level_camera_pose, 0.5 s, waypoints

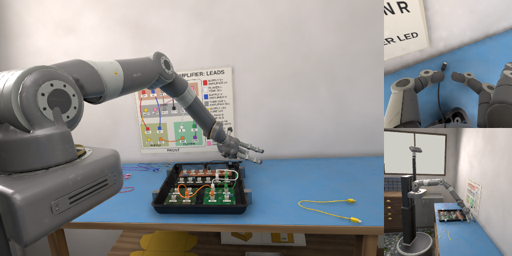R 221 393 1087, 50 70 51, 79 -13 -60, 13, tips 0 -19 158, 30 125 157, 0 17 161, -30 125 157. Base. Camera 437, -2 19 98, 100 8 0
R555598522550570551579487440013t500500500i500500500m500500500r500500500 B500500500

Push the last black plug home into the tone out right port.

R555600522550570551579487440013t500501500r500499500
